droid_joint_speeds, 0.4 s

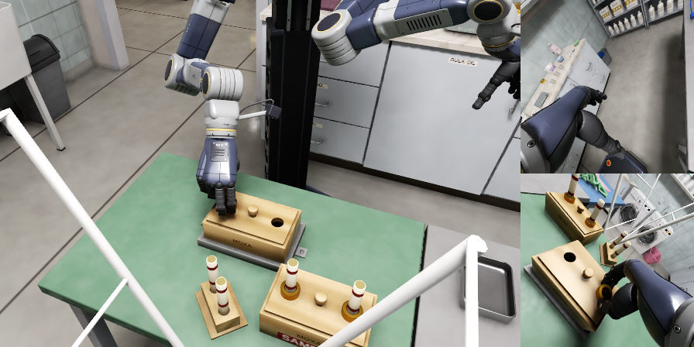R joints 64 28 -73 102 12 -75 27, 506 -262 94, 1 0 -100, 98 -20 0, 26, tips 15 26 124, 24 67 125, 6 66 125, -9 41 57, -21 41 52. L joints -43 66 65 97 -96 -93 51, 448 315 256, 4 -2 -100, 20 -98 3, 96, tips 15 12 123, 21 -106 124, 4 -106 125, -13 -107 122, -28 -104 102. Torso joints 657. Base. Camera 1086 -282 682, -74 11 -66, 14 99 1

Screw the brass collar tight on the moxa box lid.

[-1.07, 0.15, 0.50, -0.38, -0.80, -1.07, 1.96, 0.89, -0.002, -0.006, 0.001, 0.000, 0.000, 0.000, 0.000, 0.000, 0.000, -0.001, 0.003, -0.001, -0.001, 0.002, -0.003, 0.00, 0.00, 0.00, 0.00, 0.00, 0.00, 0.00, 0.00, 0.000, 0.000, 0.000, 0.000, 0.000, 0.000, 0.000, 0.000, 0.000, 0.000, 0.000, 0.000, 0.000, 0.000, 0.000, 0.000, 0.000, 0.000, 0.000]
